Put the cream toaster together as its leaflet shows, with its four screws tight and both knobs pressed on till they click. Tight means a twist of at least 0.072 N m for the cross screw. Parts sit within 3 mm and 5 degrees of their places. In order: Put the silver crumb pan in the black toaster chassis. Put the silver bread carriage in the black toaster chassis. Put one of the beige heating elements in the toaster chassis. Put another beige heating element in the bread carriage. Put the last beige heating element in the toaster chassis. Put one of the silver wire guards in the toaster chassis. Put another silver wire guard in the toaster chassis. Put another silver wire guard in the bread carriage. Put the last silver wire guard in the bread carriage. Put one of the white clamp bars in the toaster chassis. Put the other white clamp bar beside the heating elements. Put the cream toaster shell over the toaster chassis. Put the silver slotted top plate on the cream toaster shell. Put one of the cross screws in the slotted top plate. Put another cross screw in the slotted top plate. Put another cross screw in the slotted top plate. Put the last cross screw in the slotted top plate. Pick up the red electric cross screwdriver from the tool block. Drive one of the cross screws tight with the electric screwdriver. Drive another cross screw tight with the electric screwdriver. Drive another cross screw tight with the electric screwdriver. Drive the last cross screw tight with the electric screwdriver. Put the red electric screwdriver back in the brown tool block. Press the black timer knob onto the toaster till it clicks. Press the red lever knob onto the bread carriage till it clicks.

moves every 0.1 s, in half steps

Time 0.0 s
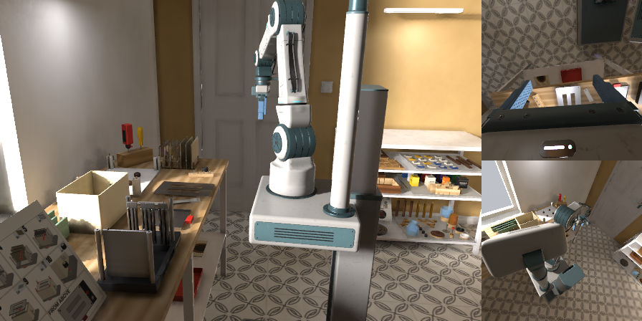C517 R522571640500600500486500401110e536478559

hold
B495500500
B483500500
B466500500
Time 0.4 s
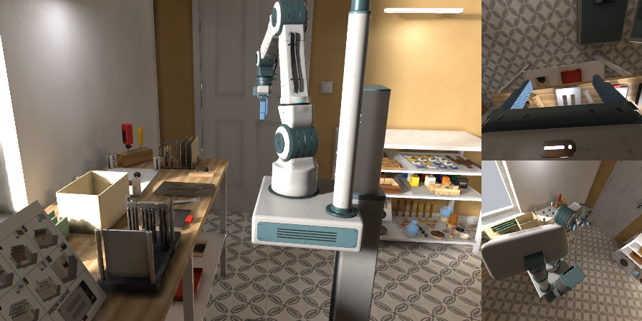C517 R525571639500600500486500401110e538478559

B452500500
B444500500
B444500500
B452500500
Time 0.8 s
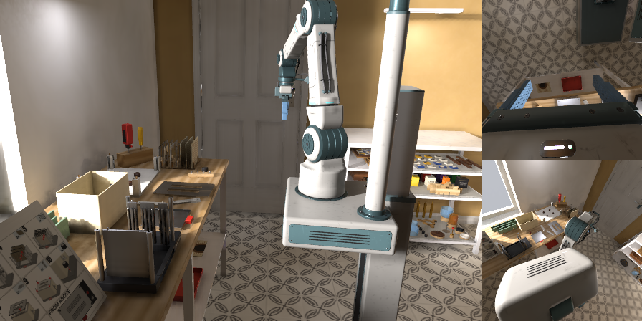C517 R548571636499600500486500401110e559478556

B465500500
B482500501
hold
hold
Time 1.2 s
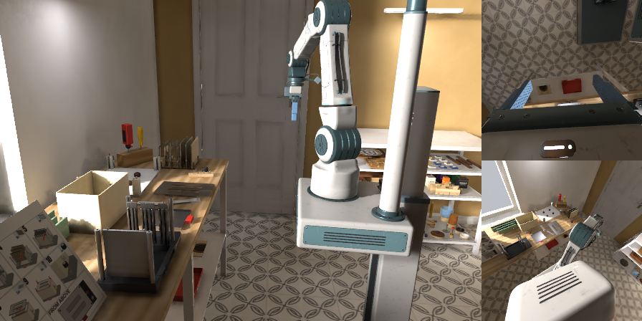C517 R554571635499600500486500401110e568478555

hold
hold
hold
hold
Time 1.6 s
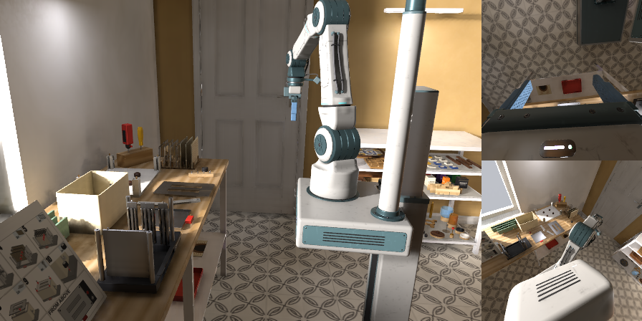C517 R554571635500600500486500401110e568478555

hold
hold
R480512487500490500460
R457526470500480500460
R430544453500468500460
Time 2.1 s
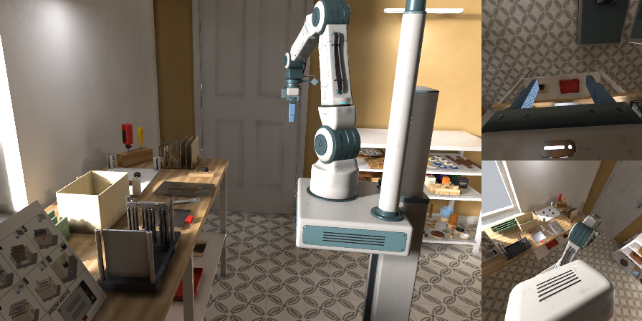C517 R550573633500600500493500400071e568478554

R415554444500460500475
R406562435500456500500
R403562433500454500500
R401562432500454500500
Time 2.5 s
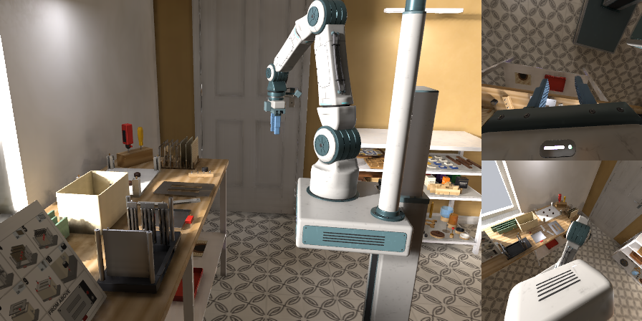C517 R531585620500600500523500403046e564478553

R401562432500454500500
R403562433500454500500
R402562435500454500500
R402562435499454502500
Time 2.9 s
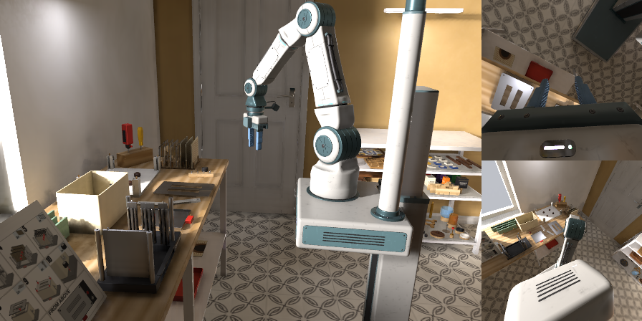C517 R511598607501600500553500415046e555481557

R400562434499454502500
R401562432502454501500
R401562432502454501500
R403562433500454500500
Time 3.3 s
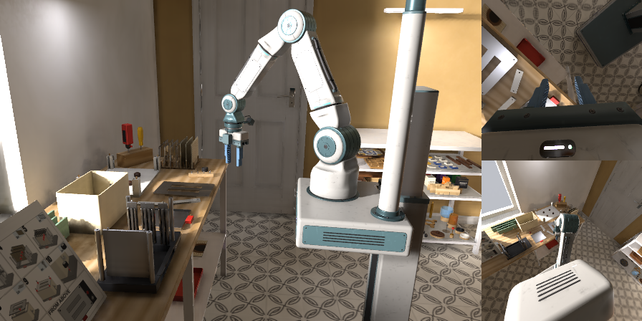C517 R494609594500600500575500434046e542486562

R402560435499454502500
R401562432499454502500
R403562433502454501500
R403560433502454501500
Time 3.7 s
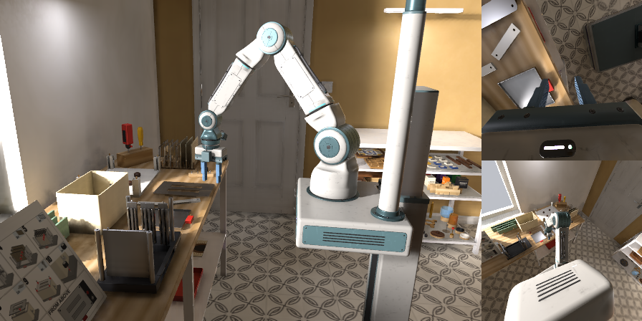C517 R471624579500600500594500465046e525496564

R408558436500456500500
R425552450499466502500
R449542465499476502500
R475522484502488501500
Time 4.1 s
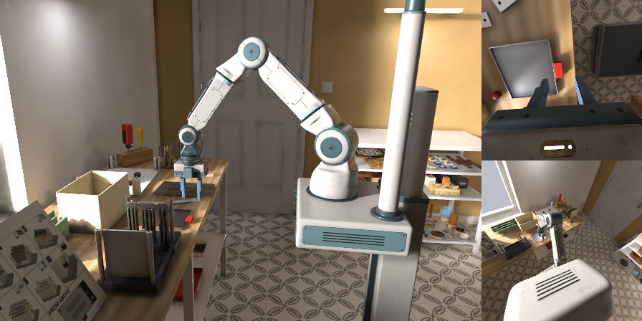C517 R456634568500600500599500490046e511507563

R492508495
hold
R502500501499500502500
hold
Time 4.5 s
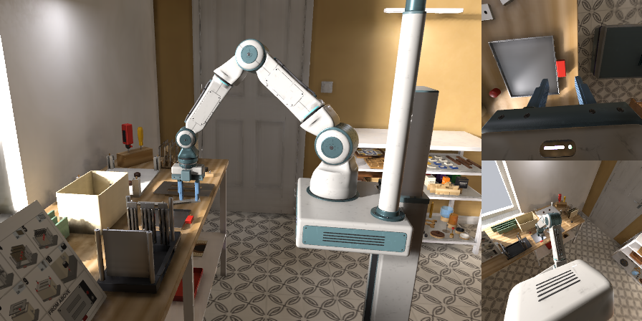C517 R455636568500600500600500492046e510508563

hold
R497526501
R496554500
R496578500499502497500
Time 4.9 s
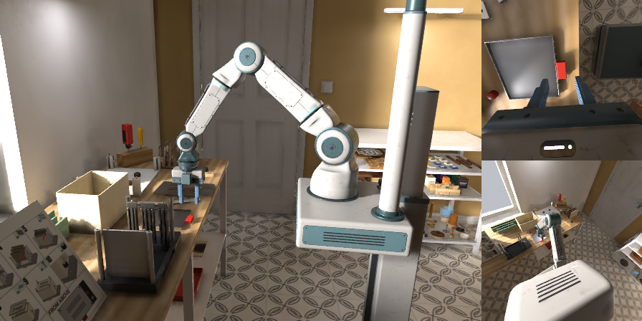C517 R454641568500600500600500492046e507511564

R496580500
R498570499
R498550499
R500526500
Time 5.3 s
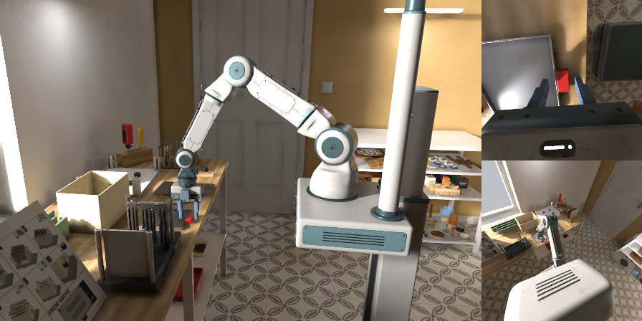C517 R454654567501600500600499491046e500521565

hold
hold
R500500500499500502460
R500500500500500500460
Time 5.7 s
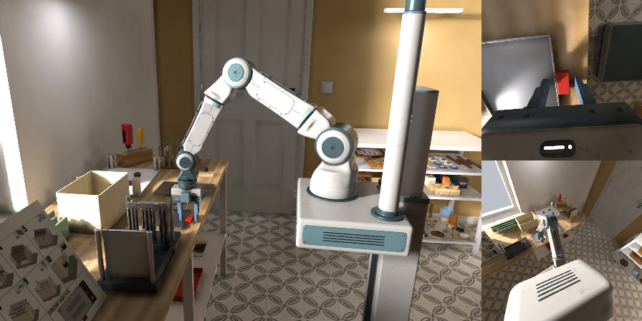C517 R454656567500600500600500491037e500522565

R500500500500500500463
hold
hold
hold
R501474498
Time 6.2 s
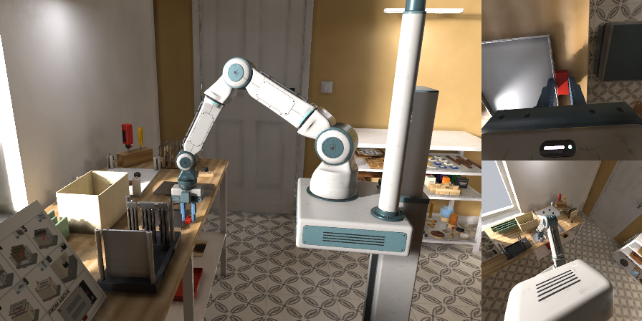C517 R454656567500600500600500491025e500522565

R502444497
R508410488
R515390476
R521382459
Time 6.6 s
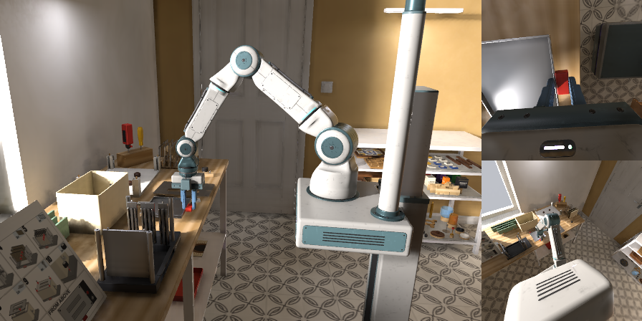C517 R455640565500600500600500491025e508510563

R528386444
R537398431
R542406420500498500500
R548420410
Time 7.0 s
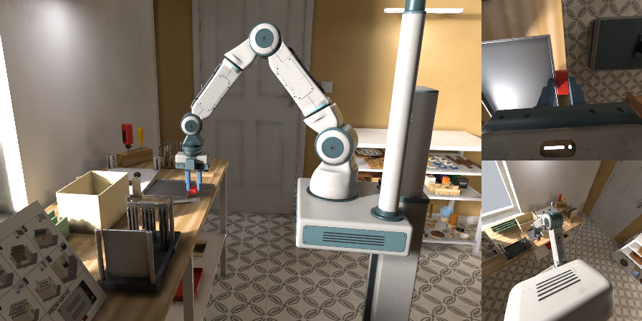C517 R462619552500600500600500492025e522495553

R552434403
R556452393498498499500
R558466390
R560480387500498500500
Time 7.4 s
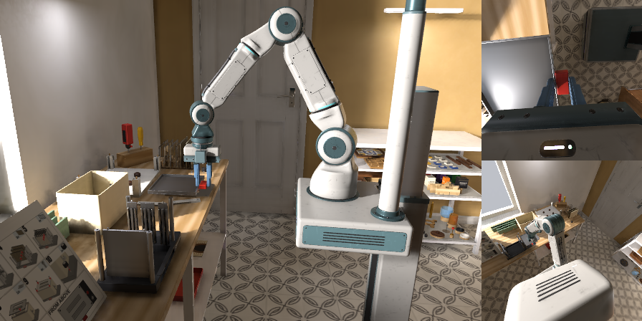C517 R473608531501600500600499493025e533486542

R560488387
R560492384499498502500
R559496386
R558516390498498499500
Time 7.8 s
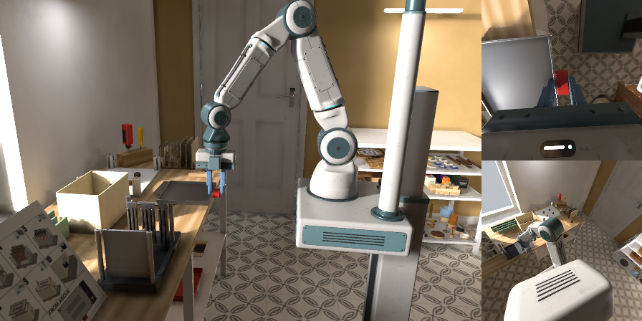C517 R486606508500600500600500494025e540482533

R552542400500498500500
R537578427
R523598453499498502500
R510592480
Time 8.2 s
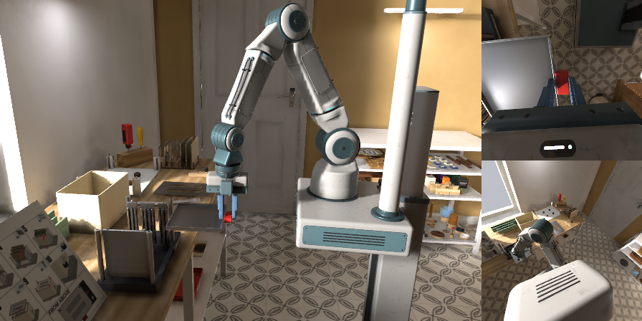C517 R494620492501600500600499495025e530487523

R503570495
R502536501
R501512503
hold
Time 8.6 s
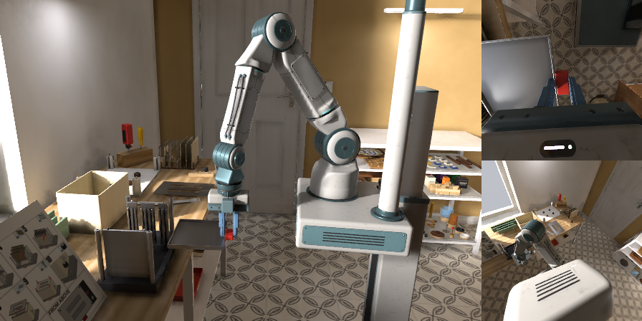C517 R495630491501600500600499495025e523492519

R499498502
hold
hold
R499526494
R498558489
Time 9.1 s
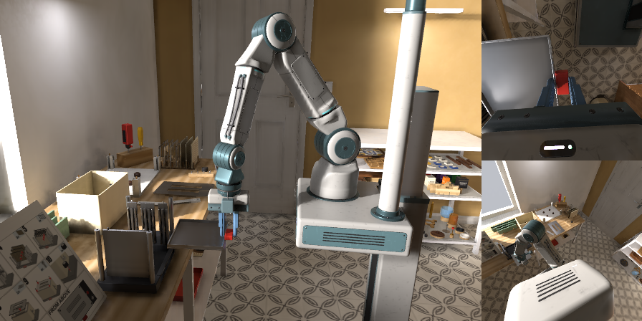C517 R494631491500600500600500495025e522493518

R497588482
R497596482499502502500
R496584488
R487560494
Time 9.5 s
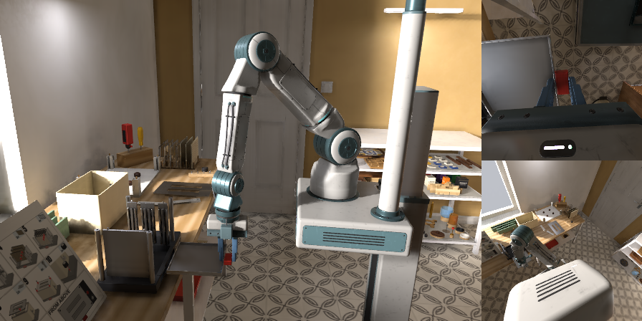C517 R494649488501600500600499494025e510506506

R478528500
R473508502
R472498503
R467498503
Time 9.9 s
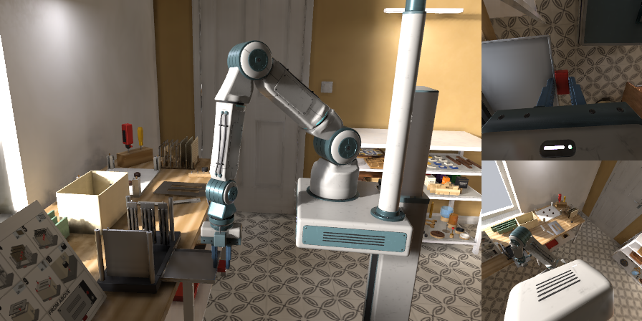C517 R489653488500600500600500494025e506510506

R456498503
R441500503
R427500503
R416500506e472526529
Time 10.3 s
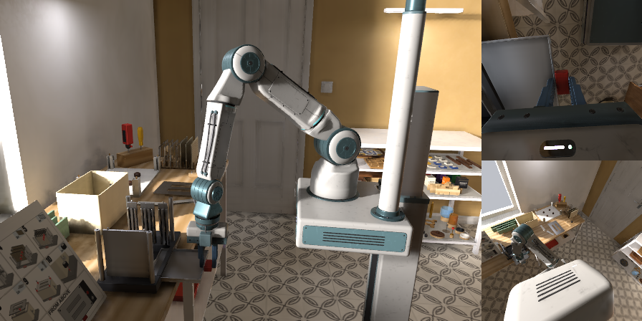C517 R478654488501600500600499494025e502513512

R411498505
R416498506
R430498503
R446500503
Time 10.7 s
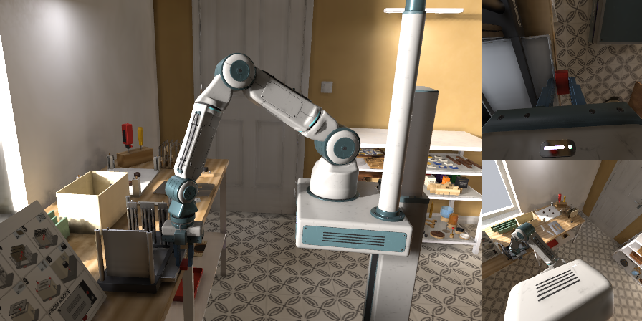C517 R461654489501600499600499494025e496519518

R471500501
hold
R500498500
hold
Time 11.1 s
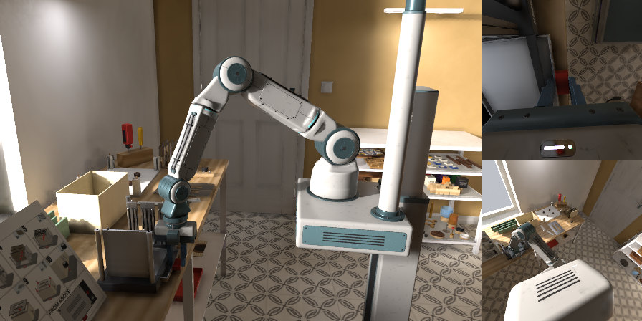C517 R457654489500600499600500494025e495520519

R499500502500500500514
R499500502500500500506
R500500500
hold
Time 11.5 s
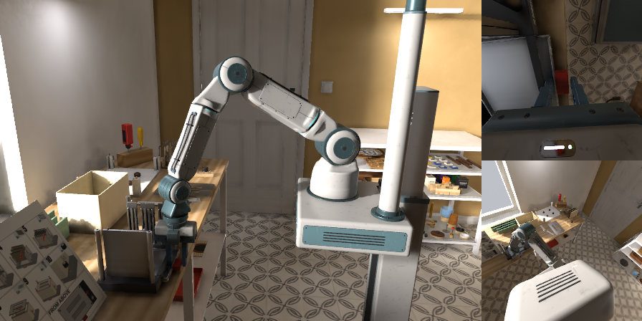C517 R457654489500600499600500494031e495520519

R500496500
R504480500
R512468500
R536472499
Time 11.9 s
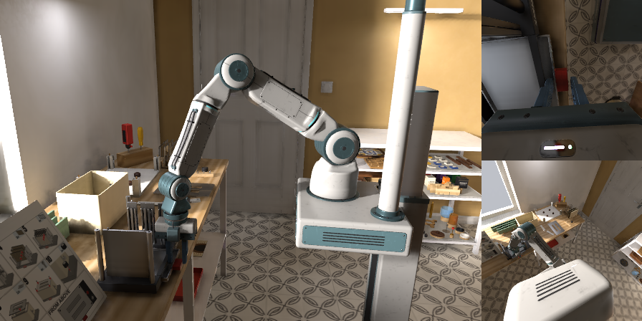C517 R458650489500600499600500494031e497518519

R560492498
R554516497
R530530498
R500528500501500498500
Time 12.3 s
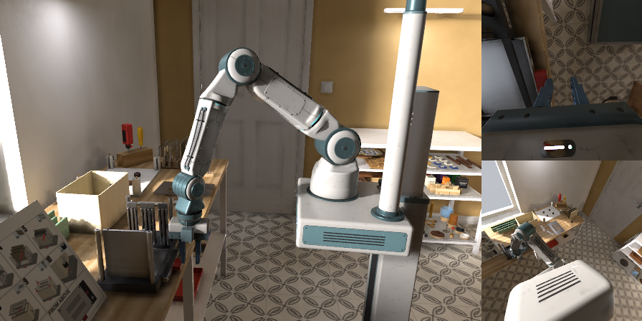C517 R467652489500600499600500494031e499515516

R482512503
R473502502
R473500502
R481500500
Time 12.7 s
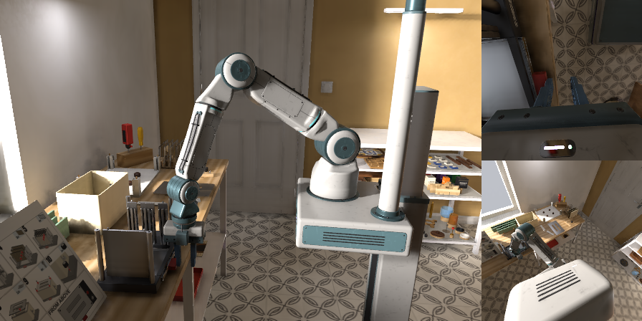C517 R463654489501600500600499494031e497518517

hold
hold
R509478501
R512452500499500502505
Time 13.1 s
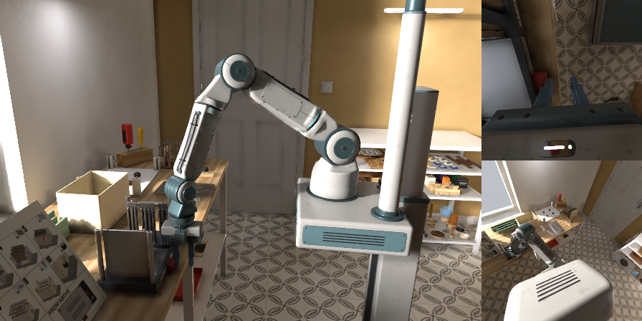C517 R463653489501600500600499494031e497517518

R481426504
R437414510
R406410514501502498500
R398410515
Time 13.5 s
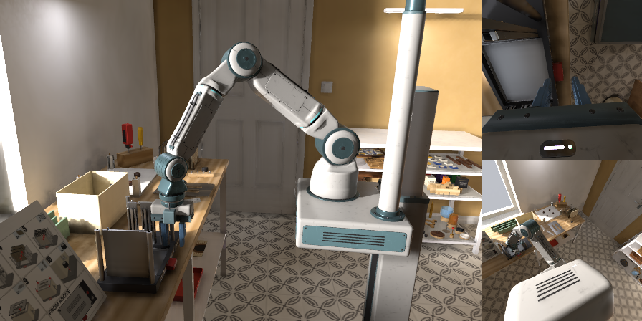C517 R452636491500600500600500494036e501511524

R396410514500502500500
R395412516500502500500
R395416516
R399420514500502500500
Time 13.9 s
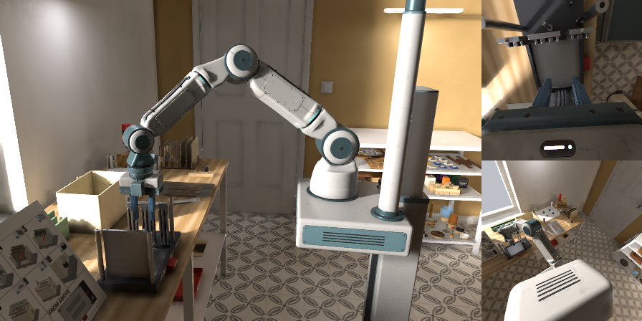C517 R431618494501600500600499493036e498514528

R416434513
R437450510500502500500
R466474505
hold
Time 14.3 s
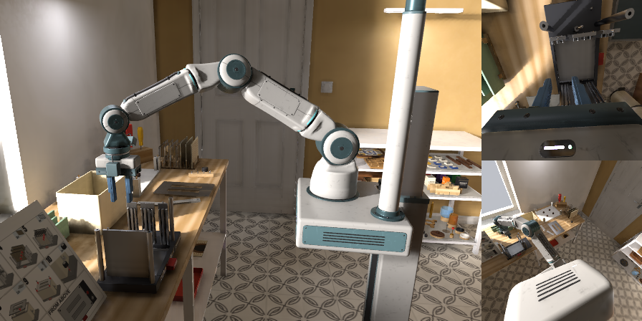C517 R418607496501600499600499492036e494520528

hold
hold
R500500500 B503500501
B513500502
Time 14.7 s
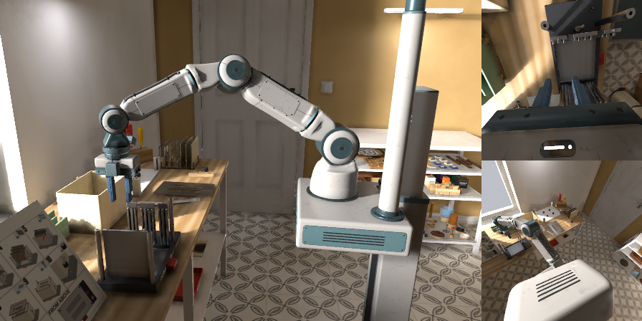C517 R417607496501600500600499492036e494520528

B527500504
B542500506
B553500508
B561501510
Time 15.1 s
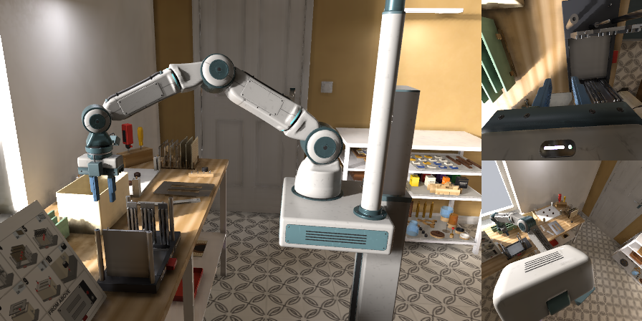C517 R403607495501600500600499493036e479520528

B564501511
B564501510
B561500508
B554500508
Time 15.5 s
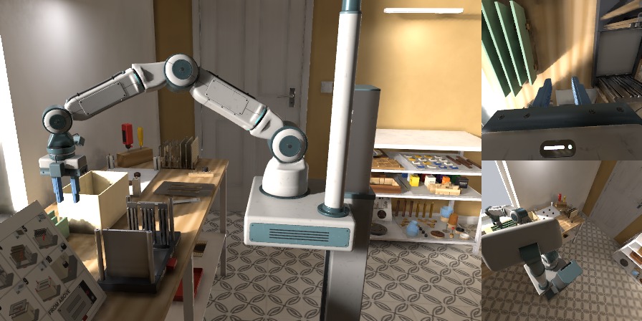C517 R378607493501600500600499496036e454520528

B544500507
B530500506
B515500503
hold
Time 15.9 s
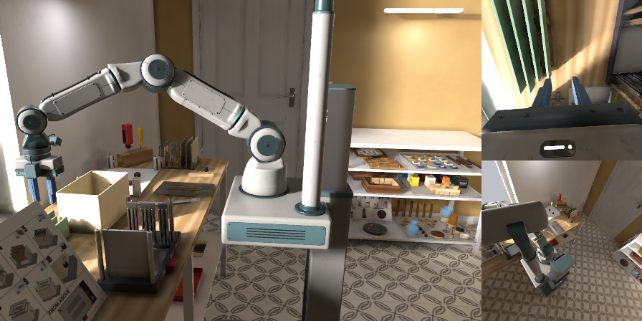C517 R365608492501600500600499497036e440520528

hold
hold
hold
hold
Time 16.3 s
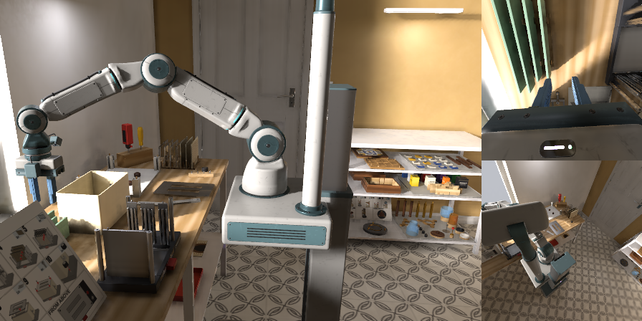C517 R366607492501600500600499497036e441520528

hold
R495516485497500501500
R491534466493502500500
R485556445490502501500
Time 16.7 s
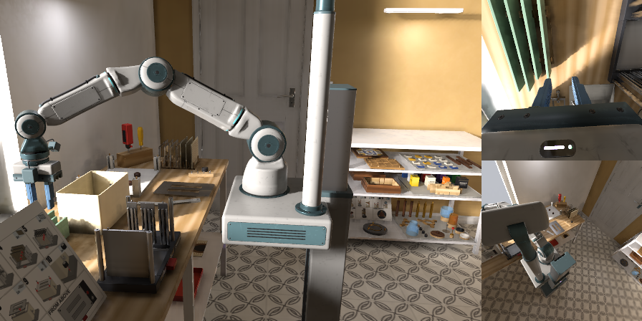C517 R364612488501600497600499497036e439522527

R481566433487504501500
R481574426486504500500
R480574423485504502500
R480574423485502502500
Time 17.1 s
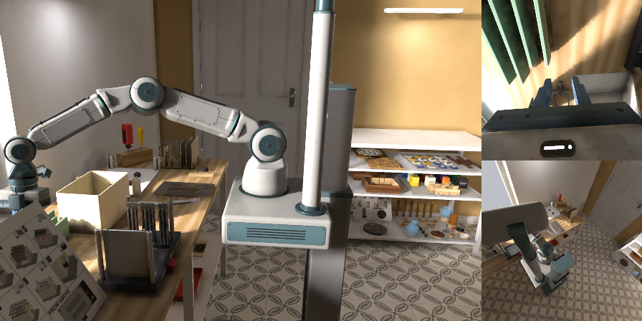C517 R360627473500599487600499494036e433536521

R481570426485502502500
R484560440487502501500
R486544455492502502500
R492522476494502501500
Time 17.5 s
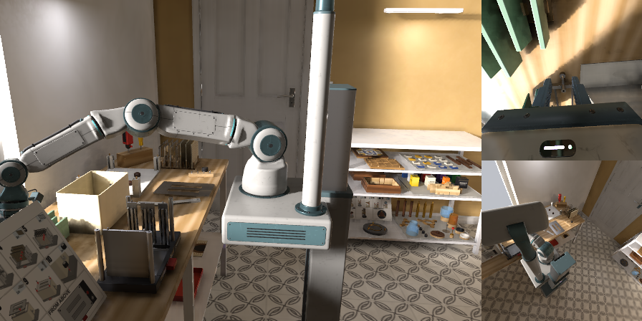C517 R357638461499598480600499493036e430550514

R498508492
R499500502
hold
hold
hold
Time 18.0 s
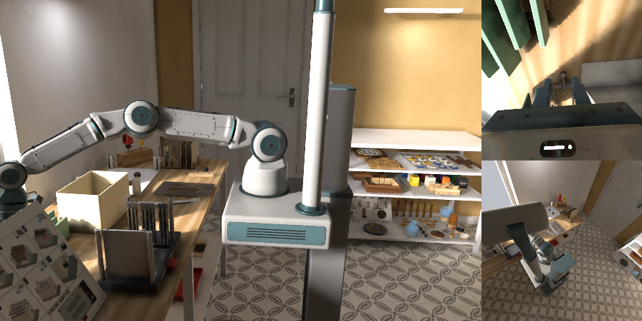C517 R357638461499598479600499492036e430551514

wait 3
R502498501
hold
hold
R500500500
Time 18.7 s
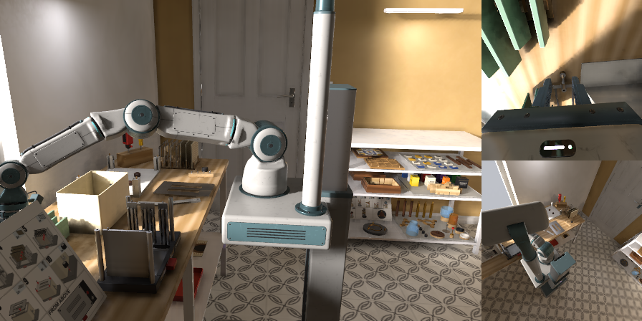C517 R357638461499598479600499492036e430551514

R499506487494500501500
R500516467486500500500
R498530447476500501500
R496538431467500503500
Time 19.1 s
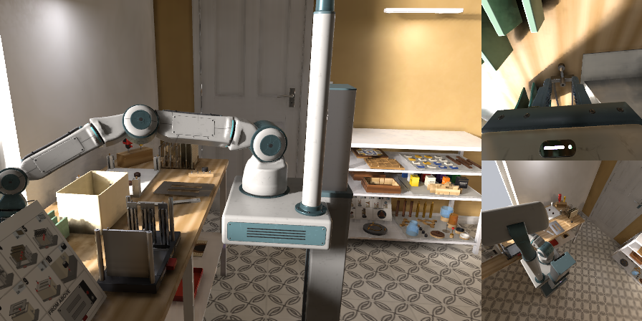C517 R357642453498595468600499492036e429555514

R496540436469500504500
R496538450475500503500
R496536469483500501500
R497536486
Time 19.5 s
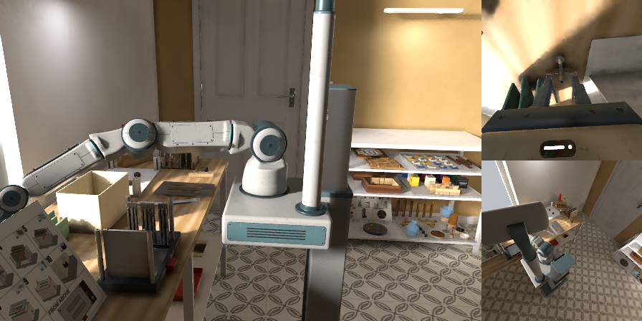C517 R356650444497588453600499492036e428565514

R499526497
R500514500
hold
hold
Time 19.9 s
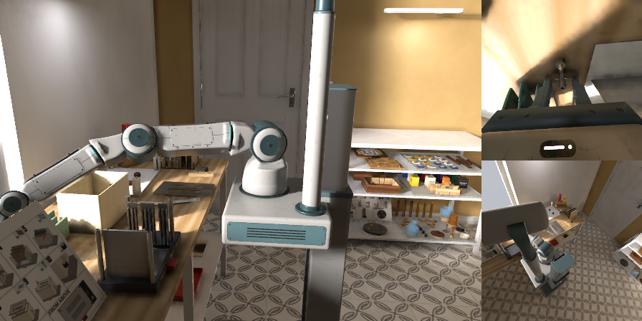C517 R356653444497588453600499492036e428569514

hold
R502498501500500500464
hold
hold
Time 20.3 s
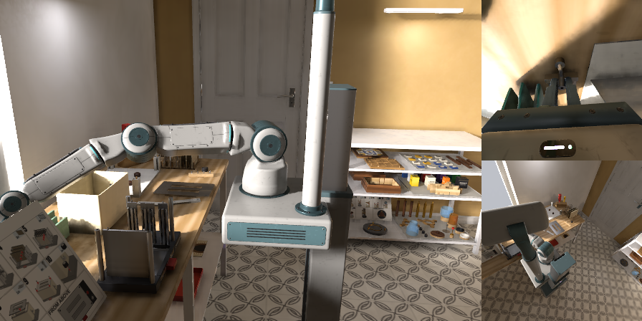C517 R356652444497588453600499493013e428568514

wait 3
R500494500
R500482500e499482502
R500464500e499464502
R499452502e500452500
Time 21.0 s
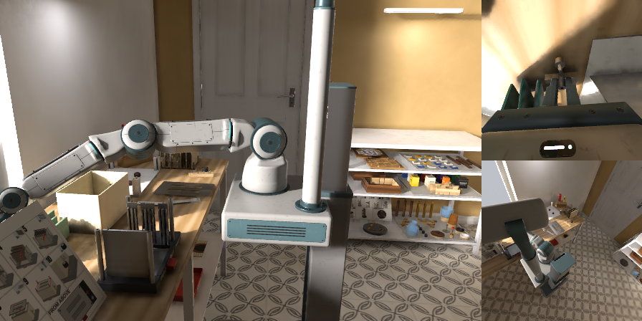C517 R356650444497588453600499492013e428564514

R499454502e500452500
R500462500
R500478500e502478501
Re502492501
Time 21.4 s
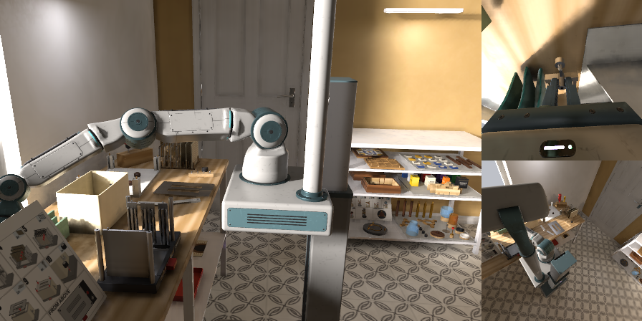C517 R356641444497588453600499492013e428557514

hold
hold
hold
R507484523
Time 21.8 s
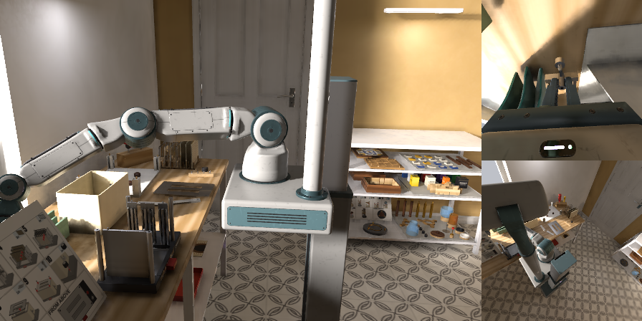C517 R356641444497588453600499492013e428557514

R513470551
R517452585
R523444602
R526438612498498499500
